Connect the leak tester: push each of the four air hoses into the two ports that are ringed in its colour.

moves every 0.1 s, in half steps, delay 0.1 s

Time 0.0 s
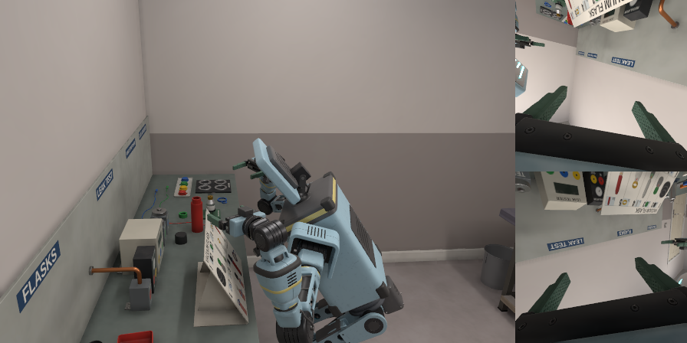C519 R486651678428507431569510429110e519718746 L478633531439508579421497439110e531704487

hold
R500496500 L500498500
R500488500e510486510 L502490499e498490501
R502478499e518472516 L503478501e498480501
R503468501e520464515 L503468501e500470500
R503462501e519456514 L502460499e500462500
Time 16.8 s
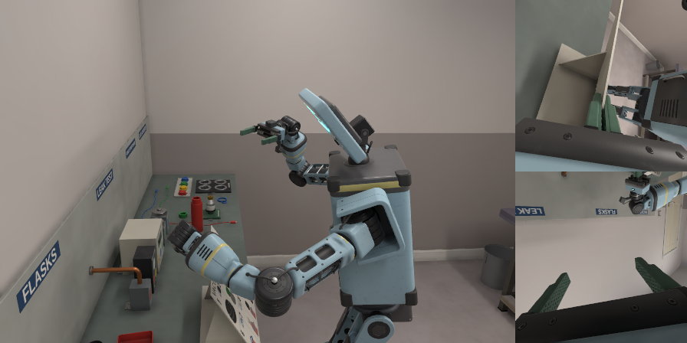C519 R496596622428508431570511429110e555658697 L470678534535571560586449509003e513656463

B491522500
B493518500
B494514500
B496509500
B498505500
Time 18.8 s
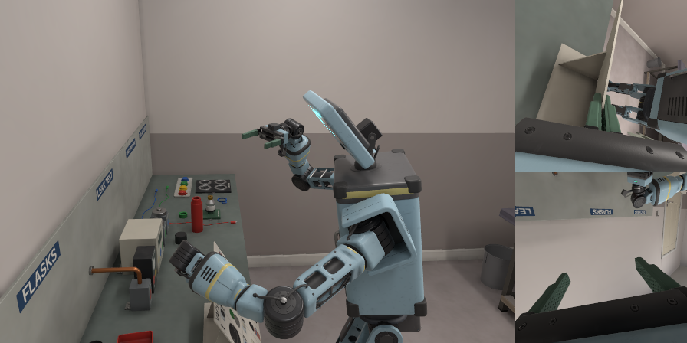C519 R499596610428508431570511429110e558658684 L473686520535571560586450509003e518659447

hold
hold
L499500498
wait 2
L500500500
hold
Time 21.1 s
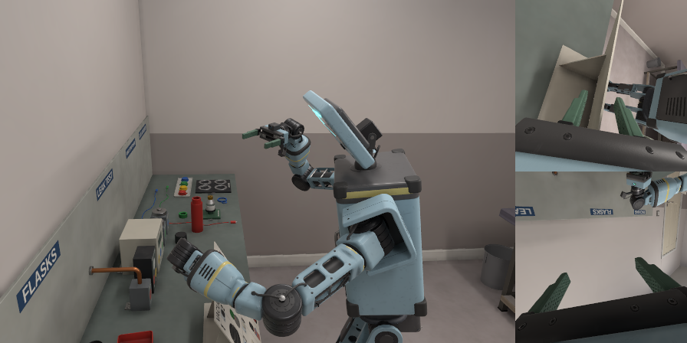C519 R498596610428508431570511429110e558658684 L471683520535571560586449509045e517658449

L484434526497496509500
L496432541493496512500
L510436558493494514500
L521448570491490518500
L526460577490490521500e484476516
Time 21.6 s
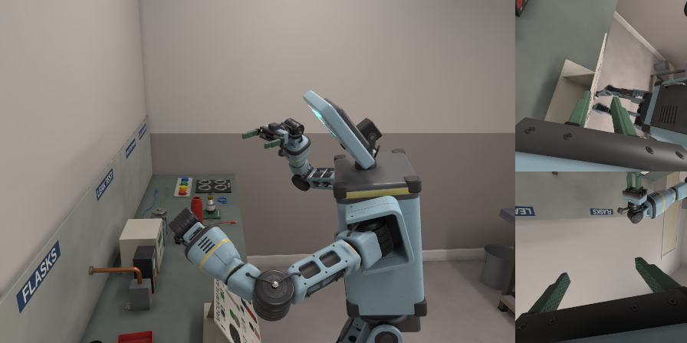C519 R498596610428508431570511429110e558658684 L469666529527576559589458514034e512651454

L525474580490490521500e481478522
L523488581489488522500
L521502580487488521500
L517514583487488521500
L515522579487488521500
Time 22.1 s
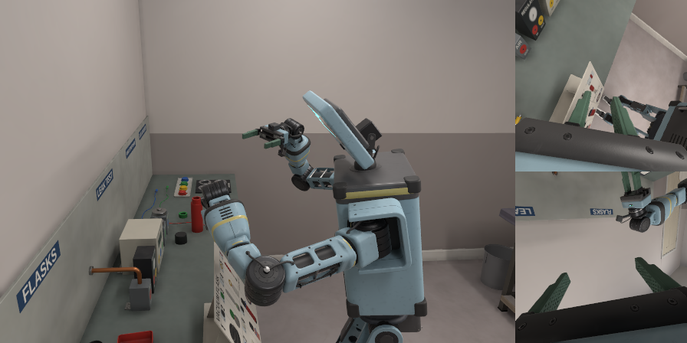C519 R498596610428508431570511429110e557658684 L475660551505586551594478528034e506646462

L513520573486488519500
L513518561488490515500
L510514551492492513500
L506510534494494509500
L503506519496496505500
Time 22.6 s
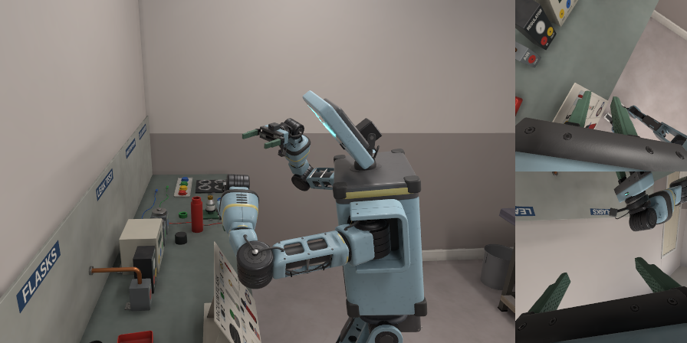C519 R498596611428508431570511429110e557658684 L479665569486590541592497538034e501644477

hold
hold
L500500500500500500500
L500500500
hold
B503503502
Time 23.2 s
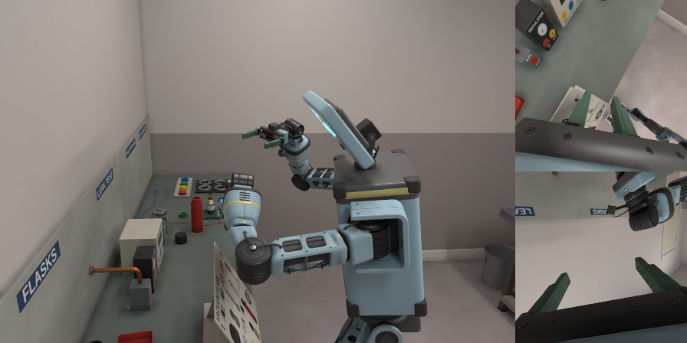C519 R498596610428508431570511429110e557658684 L480666572483591539592500540034e500644479

B507508505
B512514509
B517520512
B522525515
B525529518
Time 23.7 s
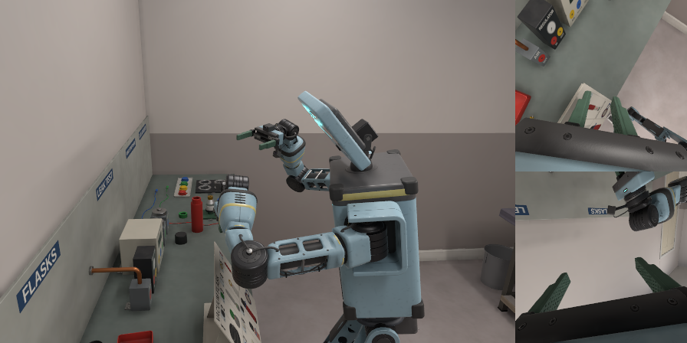C519 R492596604430507429571511431110e549658679 L474666564482591538591500542034e496644473

B527532520
B530534521
B531535521
B531537522
B530536522
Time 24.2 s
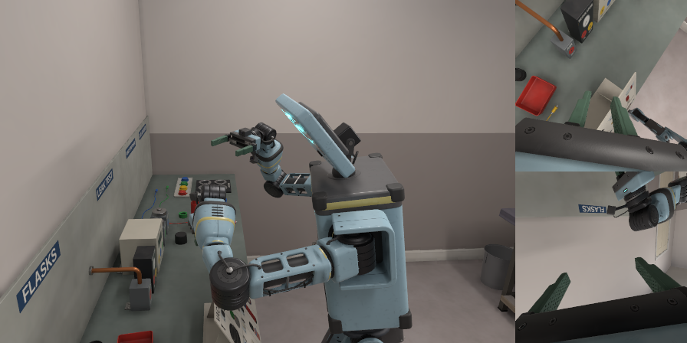C519 R470596581435508424576511436110e521658660 L455666540479591537587500549034e485644450

B529534522
B528532520
B525529518
B521525515
B517520512
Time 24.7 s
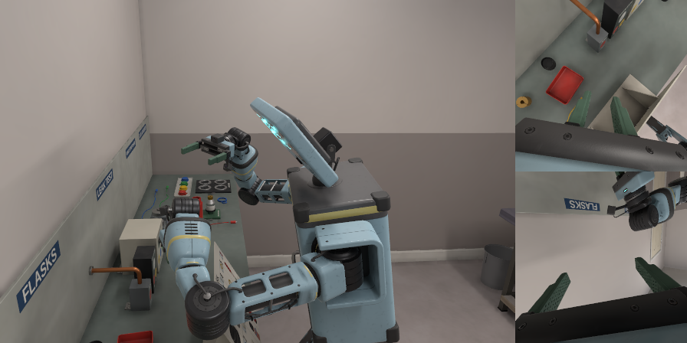C519 R450596555442508419581511442110e495658638 L438666513477591535583500556034e475644427

B513514509
B508508506
hold
hold
hold
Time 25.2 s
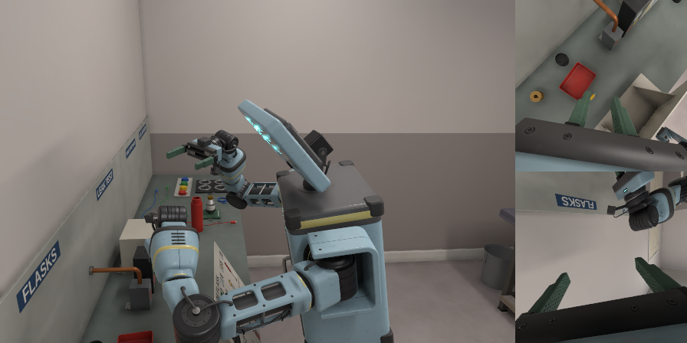C519 R443596545444508417583511445110e486658630 L432666503476591535581499558034e472644417

hold
hold
hold
hold
hold
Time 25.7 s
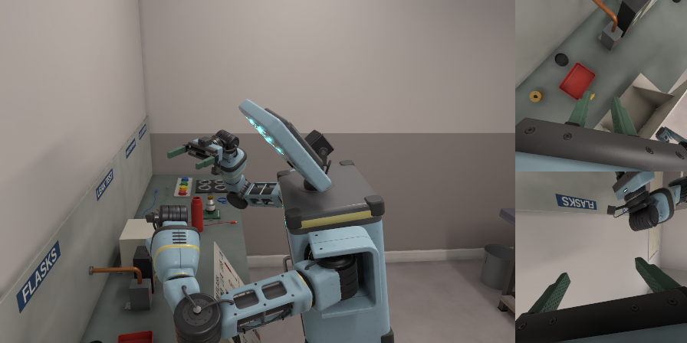C519 R443596545444508418583511445110e486658630 L433666503476591535581500558034e472644418

L500508500500502500500
L501518497500504500500
L499534496500506500500
L501548494500510500500
L500568493500514500500
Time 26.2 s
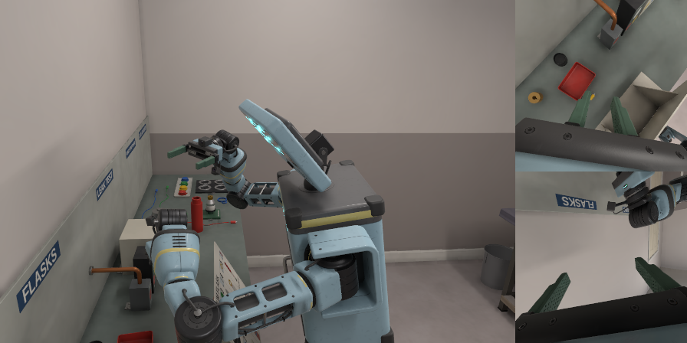C519 R443596545444508418583511445110e486658630 L433670503477591535583500556034e473646417

L500584490500518500500
L500592490500520500500
L499596488500520500500
L501598487500520500500
L502598489500520500500
